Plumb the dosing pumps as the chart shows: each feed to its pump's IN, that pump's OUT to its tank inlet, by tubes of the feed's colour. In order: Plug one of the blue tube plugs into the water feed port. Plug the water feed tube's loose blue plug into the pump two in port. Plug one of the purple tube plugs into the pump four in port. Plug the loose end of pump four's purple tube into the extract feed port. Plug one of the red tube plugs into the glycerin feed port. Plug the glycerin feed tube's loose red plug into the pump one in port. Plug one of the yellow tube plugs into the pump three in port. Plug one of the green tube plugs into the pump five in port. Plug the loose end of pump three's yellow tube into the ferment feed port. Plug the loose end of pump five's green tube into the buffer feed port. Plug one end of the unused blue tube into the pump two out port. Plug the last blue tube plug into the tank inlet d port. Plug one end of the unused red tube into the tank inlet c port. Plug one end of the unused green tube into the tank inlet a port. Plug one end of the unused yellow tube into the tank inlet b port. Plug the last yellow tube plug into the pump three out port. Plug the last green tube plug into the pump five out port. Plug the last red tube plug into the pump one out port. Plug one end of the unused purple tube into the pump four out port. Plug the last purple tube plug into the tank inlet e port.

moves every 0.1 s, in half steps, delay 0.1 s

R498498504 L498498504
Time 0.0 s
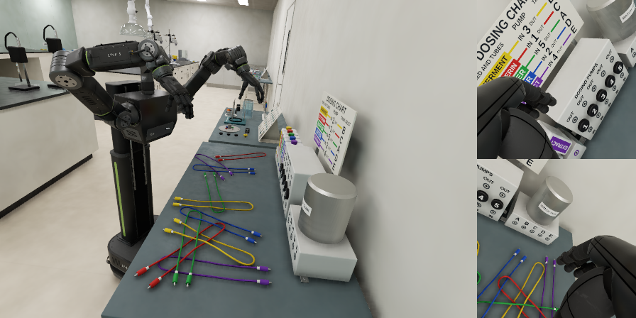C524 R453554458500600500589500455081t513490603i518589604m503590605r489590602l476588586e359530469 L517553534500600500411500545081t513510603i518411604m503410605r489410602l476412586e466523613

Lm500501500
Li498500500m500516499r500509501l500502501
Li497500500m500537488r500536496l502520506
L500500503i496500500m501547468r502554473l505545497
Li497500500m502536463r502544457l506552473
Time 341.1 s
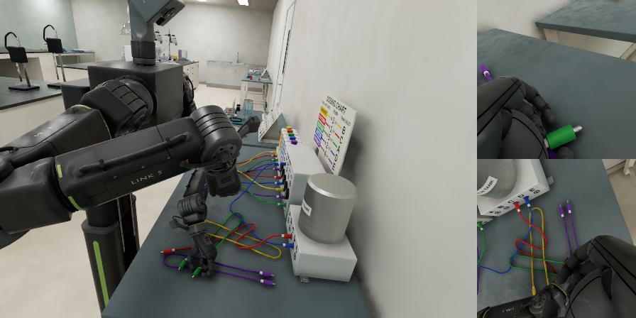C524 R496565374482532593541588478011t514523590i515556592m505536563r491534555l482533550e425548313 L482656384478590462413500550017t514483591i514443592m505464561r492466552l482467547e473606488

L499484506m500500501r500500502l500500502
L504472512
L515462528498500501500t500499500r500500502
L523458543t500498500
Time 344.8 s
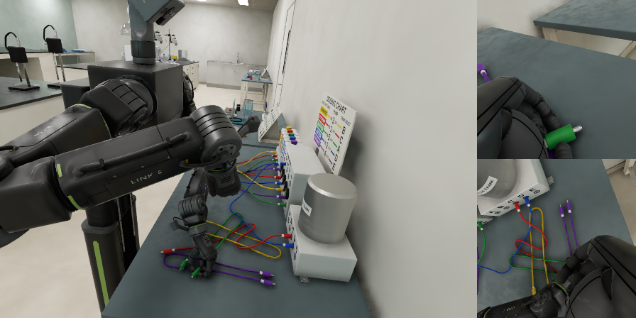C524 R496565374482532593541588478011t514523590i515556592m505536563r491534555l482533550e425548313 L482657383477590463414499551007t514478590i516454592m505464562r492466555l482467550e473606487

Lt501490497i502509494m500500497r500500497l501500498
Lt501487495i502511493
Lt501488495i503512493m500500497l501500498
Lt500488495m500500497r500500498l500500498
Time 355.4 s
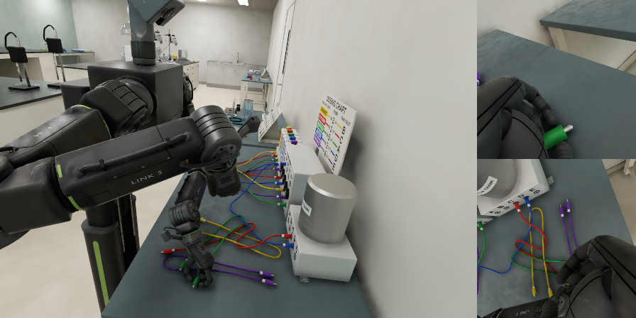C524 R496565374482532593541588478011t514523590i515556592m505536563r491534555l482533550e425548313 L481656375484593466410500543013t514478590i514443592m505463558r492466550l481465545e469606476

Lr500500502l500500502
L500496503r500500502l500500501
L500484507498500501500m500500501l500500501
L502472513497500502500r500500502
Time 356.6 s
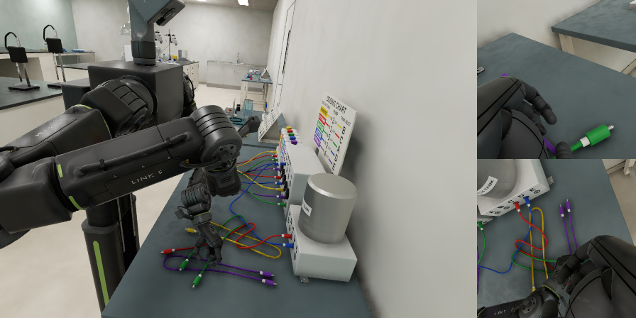C524 R496565374482532593541588478011t514523590i515556592m505536563r491534555l482533550e425549313 L486647386481589459410500543013t514478590i514443592m505463562r492466556l482467550e475605490

hold
hold
L495506496t500498500i500502500l501500500
L489512488500496500500t500494498i501505498m500500499r500500498l501500499
L486522480500494500500t500498499i500502499m500500501r500500499l501500500
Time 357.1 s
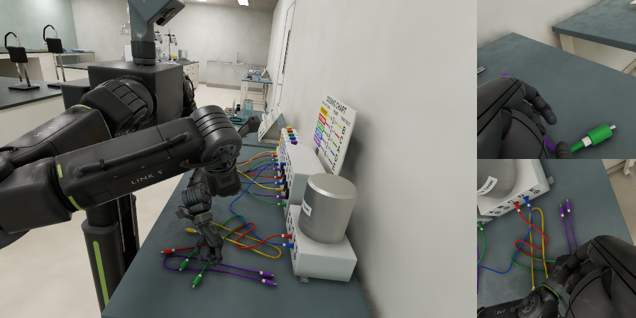C524 R496565374482532593541588478011t514523590i515556592m505536563r491534555l482533550e425548313 L486648386481589459410500543011t514478590i514444592m505463562r492466556l482467550e475605490

L484526477502490499500t500501500i500499500r500500501
L485528479t500502501m500500501r500500501
L488526484500494500500i500499501
L491526491
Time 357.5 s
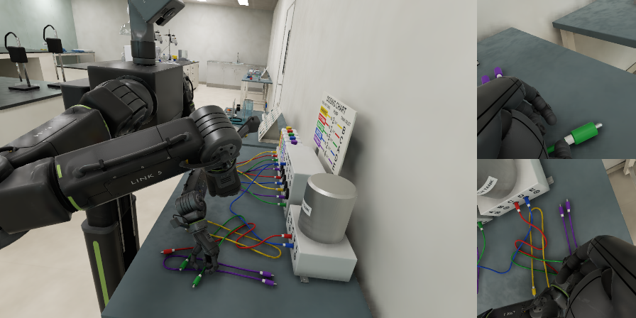C524 R496565374482532593541588478011t514523590i515556592m505536563r491534555l482533550e425549313 L484652381483590459408500539010t514477590i515444591m505463563r492466556l483467550e471607485

L496524498500498500500t500498500i500502500
L497520500m500500499
L498514501t501494498i501505498m500500498r500500498l500500498
Lt500499500i500501500m500500499r500500499l500501500
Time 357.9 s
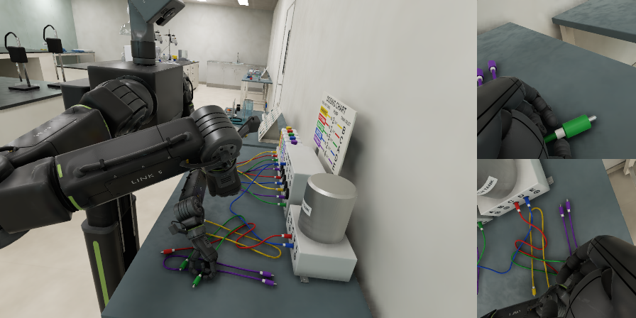C524 R496565374482532593541588478011t514523590i515556592m505536563r491534555l482533550e425548313 L484657380483590459407500537008t514475590i515446591m505463562r492466556l483467550e469608483

Lt501496498i501505498m500500499r500500499l500500499
Lt500502501i500500501m500500501r500500501l500500501
Lt500498499i500504499m500500499r500500499l500500499
Lt500499501i500502501m500500501r500500501l500500501
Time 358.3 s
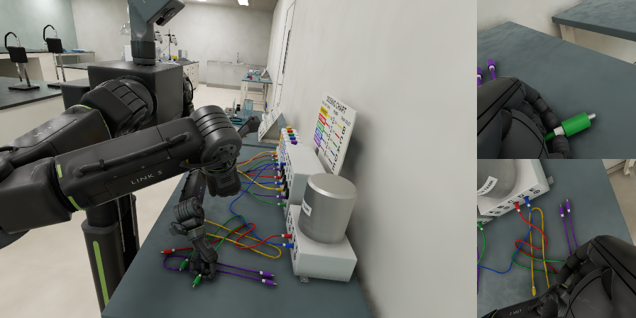C524 R496565374482532593541588478011t514523590i515556592m505536563r491534555l482533550e425548313 L484657380483590459407500537004t515473589i515449591m505463561r492466554l482467549e468608483

Lt499497501i500504501
Lt499497501i500503501
Lt500497501i501504501
Lt500497500i500505500
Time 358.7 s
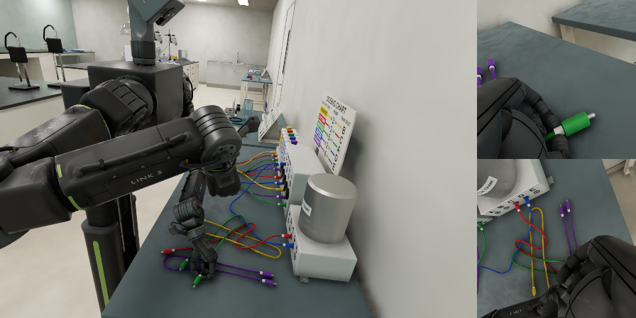C524 R496565374482532593541588478011t514523590i515556592m505536563r491534555l482533550e425548313 L484657381483590459407500537000t514470590i515452592m505464562r492466555l482467550e468608483

Lt500496500i501505499
Li501505499
Lt500500499i500502499
L498502501t501495497i501506496m500500499r500500499l500500499
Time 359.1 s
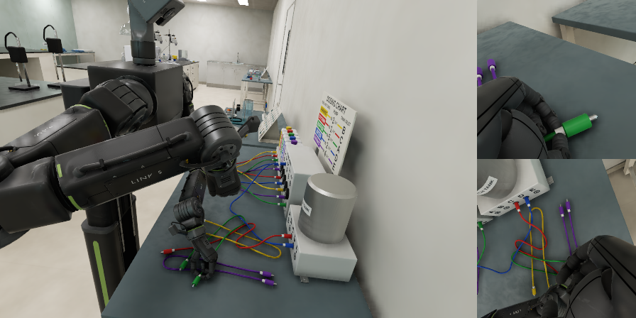C524 R496565374482532593541588478011t514523590i515556592m505536563r491534555l482533550e425548313 L484657381483590459407500537000t515469591i516454593m505463562r492466555l482467550e468608483

Lt501491495i502510494m500500497r500500498l500500498
Lt502487493i503512492r500500498l501500498
Lm500500497r500500498l501500498
Lm500500497r500500498l501499498
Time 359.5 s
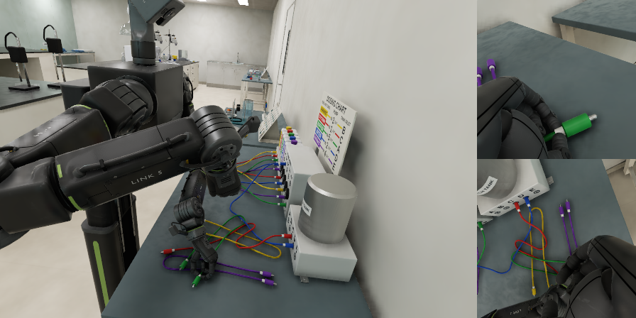C524 R496565374482532593541588478011t514523590i515556592m505536563r491534555l482533550e425548313 L484657380483590459407500537000t515469590i516455592m506463559r492466553l482467548e468608483

Lr500500498
Lm500500497r500500498l500500498
L497496502r500500498l500500498
L497488502m500500498r500500498e508496501
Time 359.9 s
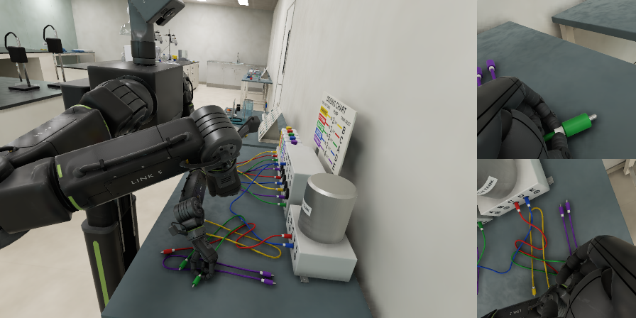C524 R496565374482532593541588478011t514523590i515556592m505536563r491534555l482533550e425548313 L484657380483590459407500537000t515469590i516455591m506463556r492466551l482467546e468608483

L498478501t501490495i502510494m500500498r500500498l500500498
L500466503t500493497i501507496r500499498
L500456503t500495498i501506497m500499498r500499498l500499498
L498444501
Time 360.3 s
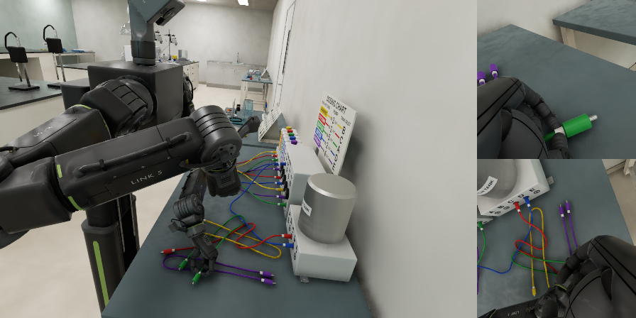C524 R496565374482532593541588478011t514523590i515556592m505536563r491534555l482533550e425548313 L484653381483590459407500537000t515469590i516455592m506463554r492466549l482467544e470607483

L498450501r500499499
hold
L498486501l500499500
Lr499499499
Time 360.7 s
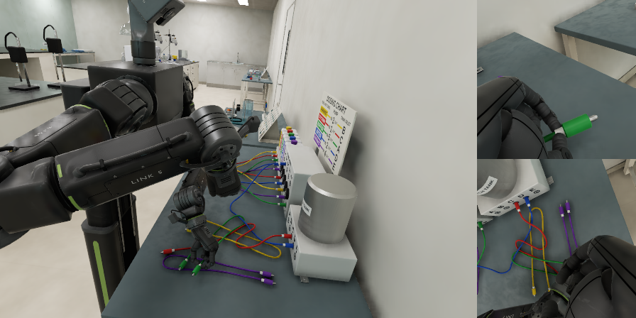C524 R496565374482532593541588478011t514523590i515556592m505536563r491534555l482533550e425548313 L484646381483590459407500537000t515469590i516455592m506462553r492465548l482465543e471607484

hold
hold
B499500500
B490500500
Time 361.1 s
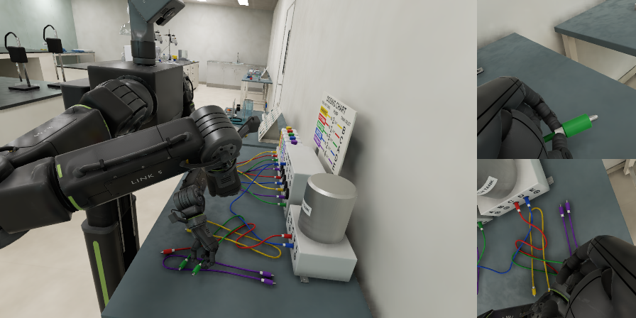C524 R496565374482532593541588478011t514523590i515556592m505536563r491534555l482533550e425548313 L484646381483590459407500537000t515469590i516455592m506462553r491464547l482465543e471607484

B475501500
B461501500
B454501500
L488496504 B456501500
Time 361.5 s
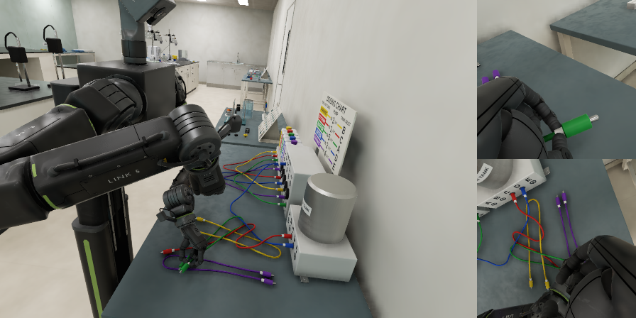C524 R485565375482532593541589478011t514523590i515556592m505536563r491534555l482533550e415549314 L472646382483590459407499537000t515469590i516455592m506462553r491464547l482465543e461607485

B466501500
B482500500
hold
hold
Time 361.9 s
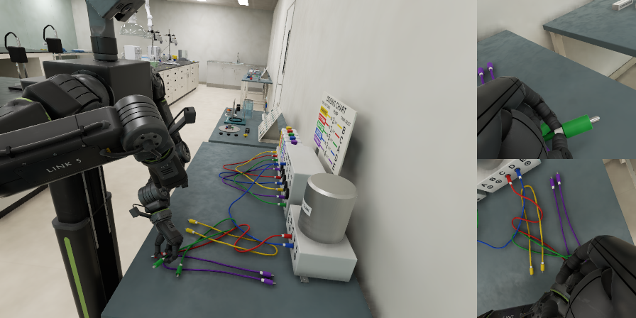C524 R469564377482532593542588478011t514523590i515556592m505536563r491534555l482533550e401548315 L458646383484590459407501537000t515469590i516455592m506462553r491464547l482465543e446607486

hold
hold
hold
hold
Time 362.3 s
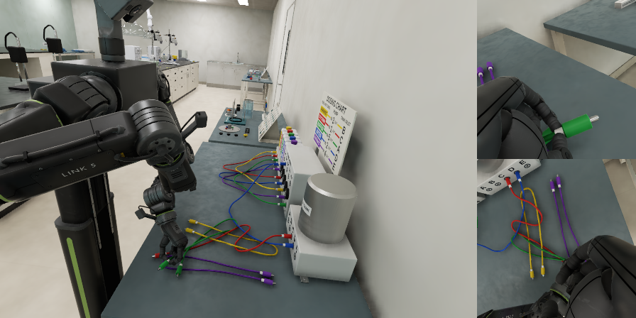C524 R473565376482532593541588478011t514523590i515556592m505536563r491534555l482533550e401548315 L460646383483590459407500537000t515469590i516455592m506462553r491464547l482465543e447607486

hold
hold
hold
hold
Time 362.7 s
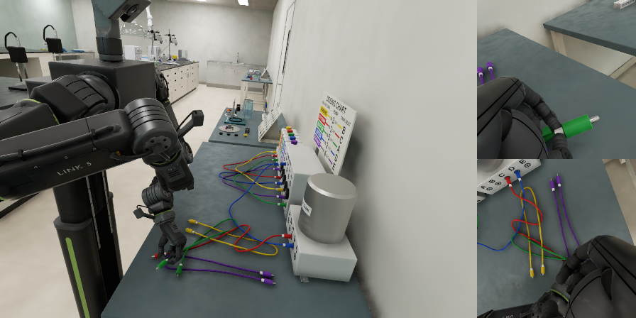C524 R472565376482532593541588478011t514523590i515556592m505536563r491534555l482533550e401548315 L460646383483590459407500537000t515469590i516455592m506462553r491464547l482465543e447607486

hold
hold
hold
hold
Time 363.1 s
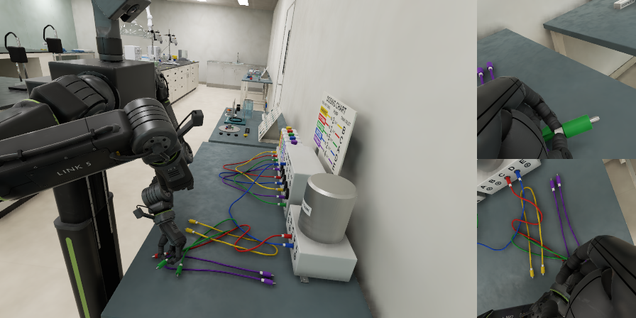C524 R472565376482532593541588478011t514523590i515556592m505536563r491534555l482533550e401548315 L459646383483590459407500537000t515469590i516455592m506462553r491464547l482465543e447607486

Le512494496
L498498501e535482494
Le556470492
Le568462488
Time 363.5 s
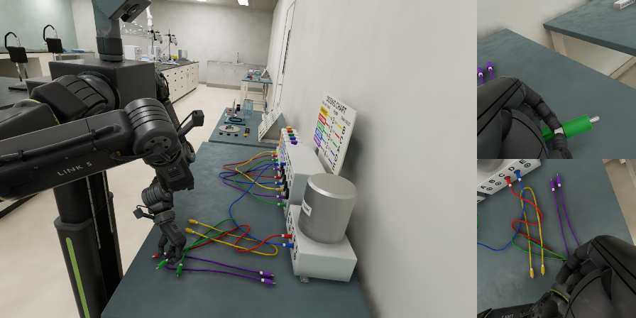C524 R472565376482532593541588478011t514523590i515556592m505536563r491534555l482533550e401548315 L460646383483590459407500537000t515469590i516455592m506462553r491464547l482465543e449606486

L509486506e563462492
L523470508e550468498
L545460512501490502500e535476504
L567462518503474505500e524484503
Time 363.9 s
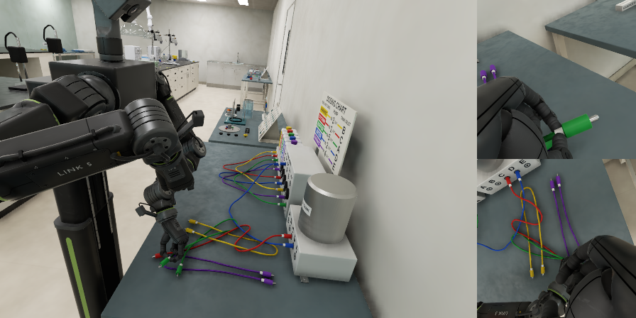C524 R472565376482532593541588478011t514523590i515556592m505536563r491534555l482533550e401548315 L462643383483590459407500537000t515469590i516455592m506462553r491464547l482465543e459600485

L578470523503462508500
L583480527504458509500
L580486529504456509500e508494497
L576490531504456509500e514488495
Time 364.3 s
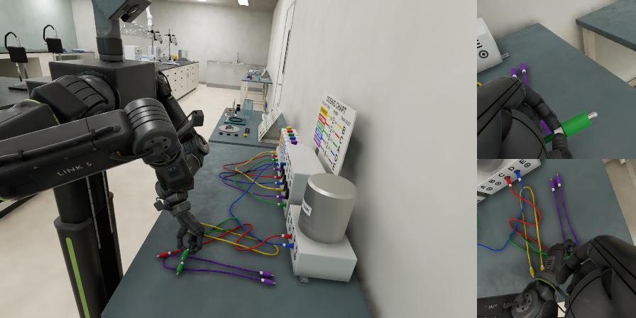C524 R472565376482532593541588478011t514523590i515556592m505536563r491534555l482533550e401549315 L476639387488590458402495517000t515469590i516455592m506462553r491464547l482465543e462598486

L572494532501456509500e513488494
L569496532501456509500e508492494
L564498535501456509500e503498493
L562498535501456509500e528476495
